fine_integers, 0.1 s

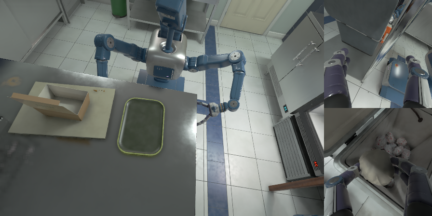R 632 -276 515, 54 36 -76, 63 -77 8, 64, tips 0 -45 145, 12 35 146, -12 38 147. L 518 254 689, 16 -88 -45, -90 -32 29, 126, tips 0 75 145, 12 -74 147, -12 -74 147. Camera 1093 -16 1596, -53 4 -85, -13 98 13
63188,-27588,51547,-26302,-9804,-10155,6387,0,-4450,14533,1151,3472,14645,-1151,3821,14663,51831,25407,68883,18685,-10868,8655,12610,0,7512,14546,1151,-7408,14653,-1151,-7408,14654

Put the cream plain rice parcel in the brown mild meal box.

58829,-24330,53357,-26062,-9890,-9472,4846,0,-3533,14454,1151,2787,14552,-1152,2821,14563,51830,25409,68879,18681,-10877,8684,12610,0,7513,14545,1151,-7409,14653,-1152,-7408,14653
